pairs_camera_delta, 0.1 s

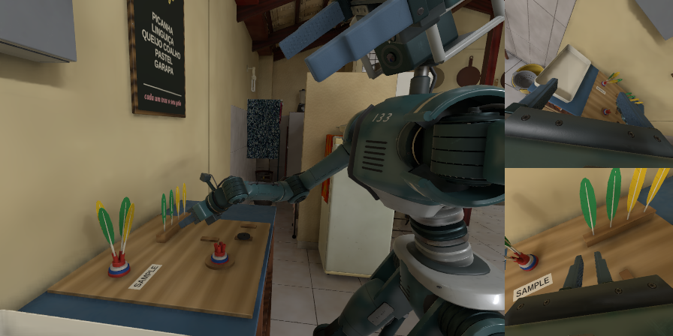R -204 167 802, -75 51 42, 40 -15 90, 22. L 51 -112 251, -82 52 23, -8 -51 86, 110. Base. Camera 396, 3 -99 -16

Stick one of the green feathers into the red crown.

R: position x=-20 y=+7 z=+13 rotation rx=+0.0 ry=+9.2 rz=+2.6 | L: position x=+0 y=+0 z=+0 | base forward=+0 left=+0 turn_left=+0.0
